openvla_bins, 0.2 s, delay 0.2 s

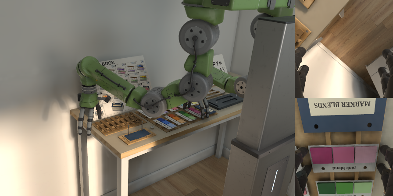R 270 75 1642, -4 92 39, 61 33 -72, 125, tips 18 -71 147, 18 70 147, -18 70 147, -18 -70 147. L -244 111 1262, -4 92 39, -15 38 -91, 126, tips 18 74 147, 18 -74 147, -18 -74 147, -18 74 147. Base. Camera 711, 4 -92 -39

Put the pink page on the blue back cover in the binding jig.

128 128 128 128 128 128 232 128 127 128 128 128 128 128 128 128 128 130 128 128 128 128 128 128 128 255 128 128 128 128 128 128 128 128 128 128 128 128 128 128 128
